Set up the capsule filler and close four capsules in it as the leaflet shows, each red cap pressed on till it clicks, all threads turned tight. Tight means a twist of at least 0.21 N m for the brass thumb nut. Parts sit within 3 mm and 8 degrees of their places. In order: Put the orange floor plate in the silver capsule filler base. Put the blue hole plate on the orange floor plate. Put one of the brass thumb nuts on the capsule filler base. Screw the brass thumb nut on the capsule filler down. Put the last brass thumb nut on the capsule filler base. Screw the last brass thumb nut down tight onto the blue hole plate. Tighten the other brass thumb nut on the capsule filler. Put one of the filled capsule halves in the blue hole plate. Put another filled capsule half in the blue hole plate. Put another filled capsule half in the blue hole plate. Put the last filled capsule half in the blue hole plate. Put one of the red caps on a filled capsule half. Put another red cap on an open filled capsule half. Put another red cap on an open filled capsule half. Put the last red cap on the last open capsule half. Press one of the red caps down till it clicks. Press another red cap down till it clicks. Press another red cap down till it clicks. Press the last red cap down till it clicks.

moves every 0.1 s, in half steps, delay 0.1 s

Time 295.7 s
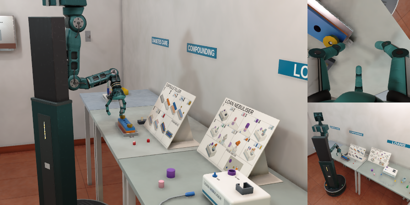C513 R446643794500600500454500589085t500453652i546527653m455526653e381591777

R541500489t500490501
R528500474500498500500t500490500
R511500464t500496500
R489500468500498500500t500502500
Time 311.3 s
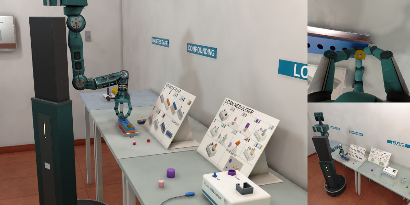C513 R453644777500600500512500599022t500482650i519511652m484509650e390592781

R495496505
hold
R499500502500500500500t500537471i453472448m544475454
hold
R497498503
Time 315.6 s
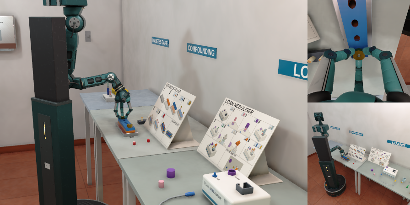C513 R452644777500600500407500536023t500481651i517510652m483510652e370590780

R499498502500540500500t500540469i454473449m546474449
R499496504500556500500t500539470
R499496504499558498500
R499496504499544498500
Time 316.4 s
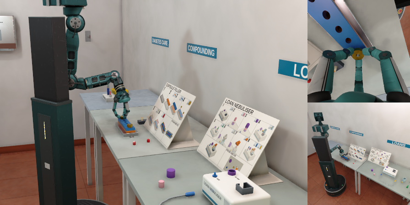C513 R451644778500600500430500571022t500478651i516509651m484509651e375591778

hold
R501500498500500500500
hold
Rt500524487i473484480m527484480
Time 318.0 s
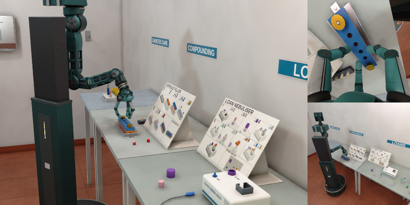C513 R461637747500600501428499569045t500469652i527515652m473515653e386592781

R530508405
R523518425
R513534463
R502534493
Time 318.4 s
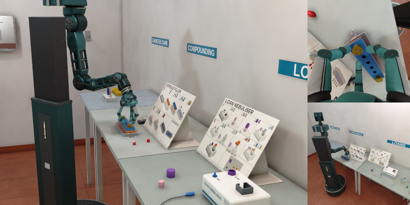C513 R465641735500600501428500570045t500469652i527515652m473515653e394591777

R499518502
hold
hold
hold
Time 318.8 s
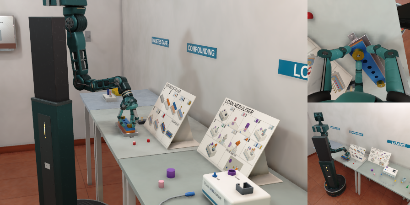C513 R465643735500600500428500570045t500469652i527515652m473515653e394591777

Rt500504501i495497500m505497500
R501500502500502500500t500510501i491495500m510494500
R501500502500516500500t500511500i490494500m511494500
R501500502500534500500t500512500i490494500m510494500
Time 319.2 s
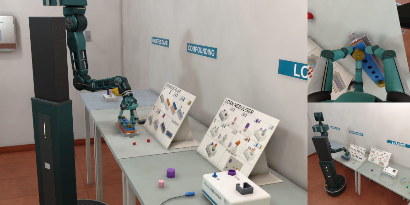C513 R465644735500600500432500573029t500477653i520511653m480512653e394591777

R500500500500550500500t500507497i492495496m510494495
R500500500500560500500t500519489i477487484m525485482
R500500500500564500500t500530479i465480469m538478466
R500498500500564500500t500531479i465480469m539478466
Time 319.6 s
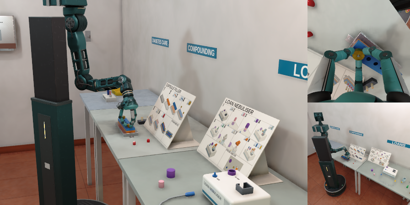C513 R465644735500600500467500594023t500480652i516509651m482511652e398591776

R500496500500564500500t500529481i466480471
R502496499500566500500i466481472
R502496499500566500500
R502496499500564500500t500530480i464480469m540477464
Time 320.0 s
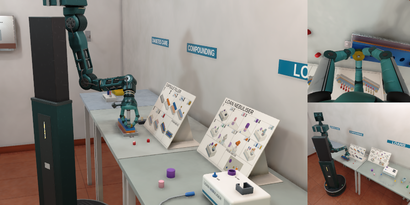C513 R465644735500600500515500599023t500481651i516509651m482511652e405590774

R502496499500564500500t500534476i461478463m544475457
R501496498500560500500t500537472i458476456m546473450
R501494498500538500500t500538470i456475453m547473447
R501494498500514500500i456475453
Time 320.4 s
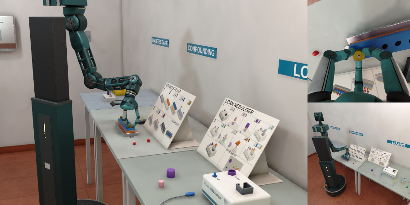C513 R465644735500600500552500585022t500481651i516509651m482511652e411588772

Ri456476453
hold
Rt500533476i460478462m544475457
R501494498500496500500t500515492i480489488m523487487
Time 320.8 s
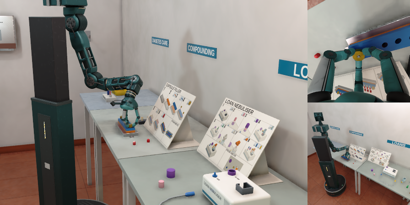C513 R465644735500600500553500585022t500481650i516509651m482511652e411588772

R501494498500490500500t500499500i499500500m500500501
R501496498500486500500t500499500i501500500m499500500
R501496498500480500500t500499500i501500500m499501500
R501498498500456500500t500499499i500500499m499501499
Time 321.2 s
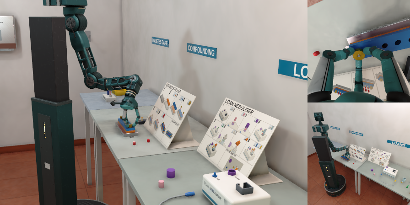C513 R465643735500600500545500589028t500479651i519511652m479512653e410588773

R500500500500428500500t500496500i503502499m497502499
R499502502500412500500t500492501i506503500m494503500
R499500502500408500500i507504500
R498500501500410500500i505503501
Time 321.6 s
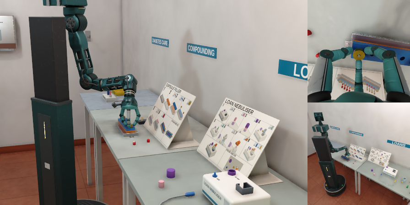C513 R465643735500600500488500599040t500472652i524514652m475514653e401590775

R498500499500412500500i502501501
R499500498499440498500
hold
hold
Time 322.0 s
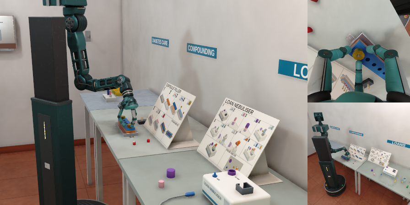C513 R465643735500600500447500585043t500470652i526515653m474515653e395591777

R500500500500500500500
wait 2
Ri498499500m502499500
Rt500506501i494496500m507496500
Rt500511501i489494500m511494500
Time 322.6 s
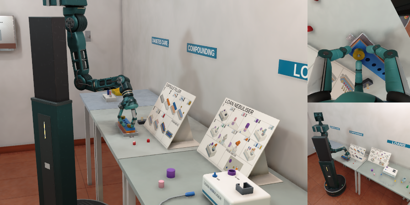C513 R465643735500600500447500585042t500470652i525515653m475515653e395591777

Rt500511500i489494500m511494500
Rt500503499i497498499m504498498
R498502501t500515491i480489487m523487485
R498502501t500529480i465480469m538478467
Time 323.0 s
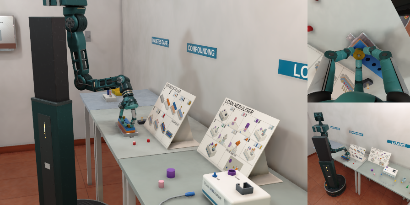C513 R465643735500600500447500585027t500478653i518511653m480511653e395591777

Rt500532478i462478465m540477464
Rt500534475i459476460m543475459
R498496501500514500500t500536472i456475454m545474453
R498496501500530500500t500538471i455474451m546473450
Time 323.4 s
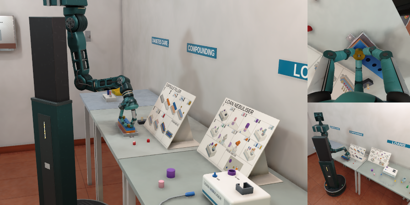C513 R465644735500600500448500585023t500481650i517510651m482510651e396591777

R496496501500546500500
R496496501500558500500m546474451
R496496501500566500500
R498496501500568500500
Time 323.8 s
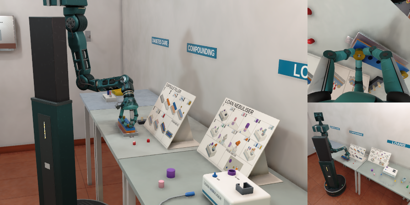C513 R465644735500600500481500598023t500481650i517510651m482510651e401591776

R498496501498566501500
R498496501498566501500
R498496501501566502500
R498496501501566502500
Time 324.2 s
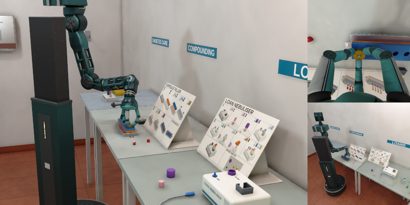C513 R465644735500600500530500595023t500481650i517510651m483510651e409589773

R498496501500566500500
R498496501500564500500
R498496501500544500500
Rt500536473
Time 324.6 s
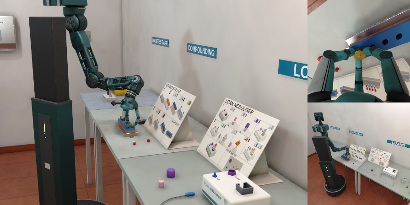C513 R465644735500600500569500573022t500482650i518510651m483510651e415586770

hold
hold
R499496502498498501500t500524486i467481475m533482476
R499496502498494501500t500504498i493496497m507496497
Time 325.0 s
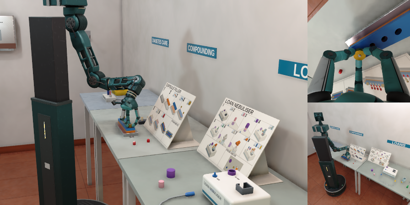C513 R465644735500600500570500571023t500482650i518510651m483510651e415586770

R499496502500490500500t500499500i500500501m499500500
R499496502500482500500t500499500i501500500
R499498502500456500500t500499499m499500499
R501500502500430500500t500498499i501501499m499500499
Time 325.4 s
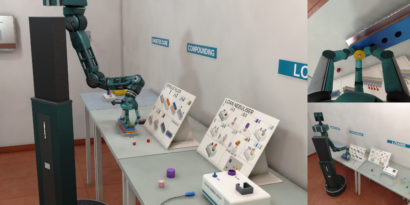C513 R465643735500600500561500580028t500479650i520512652m480511652e412587772

R498500501500418500500t500493501i505503500m495503500
R498500501500416500500t500490502i507504500m494504500
R500500500499416498500t500493502i505503500m495503501
R500500500499416498500t500497501i502501500
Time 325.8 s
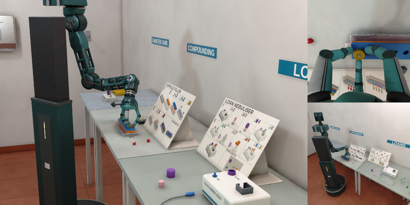C513 R465644735500600501505499600041t500471651i525515652m475514652e403590775

R500500500499416498500
R500500500498422499500
R499498498498452499500
R498498499500482500500
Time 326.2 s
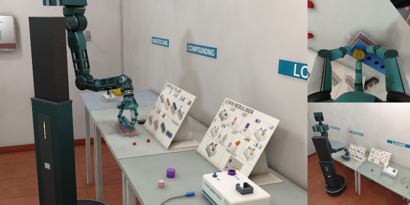C513 R465644735500600500449500586044t500470652i526515652m474515652e395591777

hold
R500502500
Rt500502500i499499500m502499500
Rt500507500i494496500m507496500
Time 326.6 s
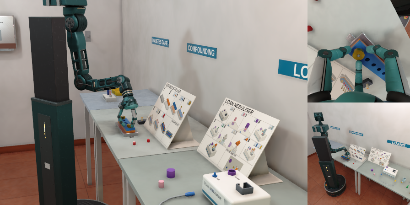C513 R465644735500600500446500584044t500470652i526515652m474515652e395591777

Rt500511500i491495500m510494500
Rt500511500i490495500m510494500
hold
Rt500511494i485492492m517490490
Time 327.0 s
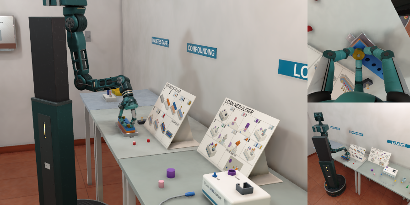C513 R465643735500600500447500585027t500479653i519511653m481511654e395591777

Rt500523485i471483478m532482476
Rt500530479i464479468m539478465
R500498500500504500500i465480470m538478467
R500498500500518500500t500532478i462478465m541476461
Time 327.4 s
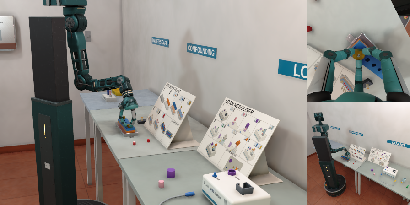C513 R465644735500600500447500585023t500481651i516509651m482511652e395591777

R501496502500534500500t500535474i459477459m545474454
R501496502500550500500t500538471i456475453m547473448
R501496502498558501500m547473447
R502496501498550501500
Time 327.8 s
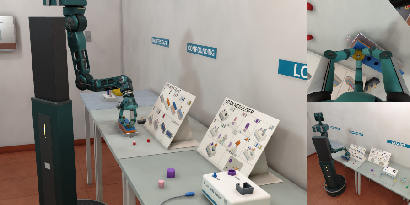C513 R465644735500600501471499596023t500481650i516509651m481511652e399591776

R500500500500486500500m547473449
hold
Rt500540470i457476455
hold
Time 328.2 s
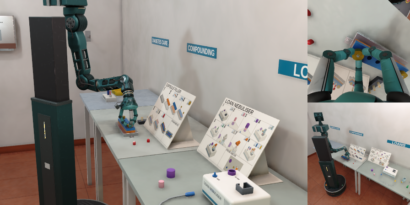C513 R465644735500600500470500595022t500480650i516509650m482510651e398591776

hold
R500498500t500527483i468482474m536479471
R500496500t500507497i491495496m510494496
Rt500499500i500500501m500500501
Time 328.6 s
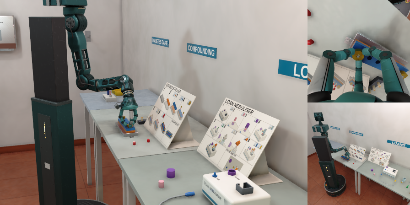C513 R465644735500600500470500596023t500480650i516509650m482511651e398591776

R502492499t500499500i501500500m499500500
R500478500t500499499i501500499m499500499
R500464500t500498500i501500499m499500499
R500458500t500493501i507504500m494503500
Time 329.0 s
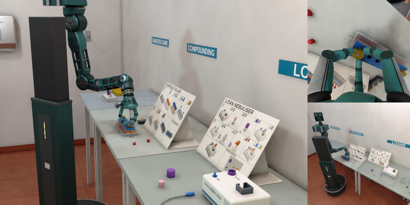C513 R465641735500600500470500595027t500478650i518510651m480512652e399591776

R500462500i508505501
R500476500t500494501i507504501m495503500
Ri504502501
Rt500498501
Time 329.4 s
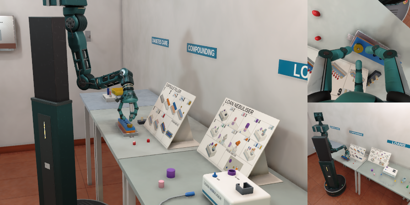C513 R465634735500600500470500595042t500471652i525515652m474515652e400591776

hold
Rt500499501 B501500500
Rt500499500 B510500500
Ri501501500 B524500500
B536500500
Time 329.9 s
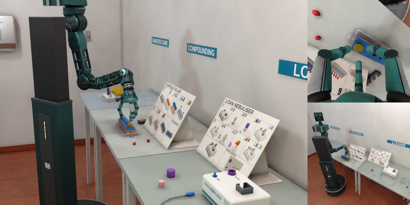C513 R466634737500600501470499595045t500469652i526515652m474515652e402591779

B536500500
B526500501
hold
hold
